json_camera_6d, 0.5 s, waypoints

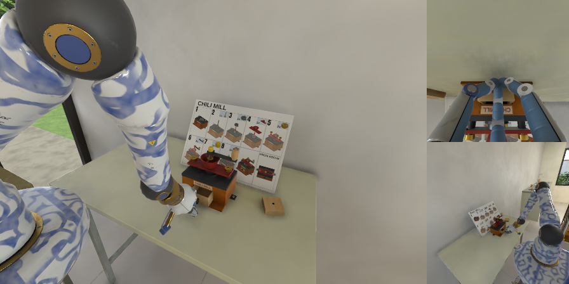R -74 218 654, 22 49 85, -60 -62 51, 0, tips 0 -6 148, 7 4 148, -7 4 147. Base. Camera 530, 3 -88 -47
{"arm": {"position": [-0.074, 0.218, 0.654], "rotation": [-0.769, 0.620, -0.156, -0.600, -0.616, 0.510], "gripper": 0.000, "thumb": [0.000, -0.006, 0.148], "index": [0.007, 0.004, 0.148], "middle": [-0.007, 0.004, 0.147]}, "base": [0.000, 0.000, 0.000]}

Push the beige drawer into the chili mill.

{"arm": {"position": [-0.062, 0.207, 0.676], "rotation": [-0.769, 0.620, -0.155, -0.600, -0.616, 0.511], "gripper": 0.000, "thumb": [0.000, -0.001, 0.145], "index": [0.000, 0.001, 0.144], "middle": [-0.002, 0.002, 0.145]}, "base": [0.000, 0.000, 0.000]}
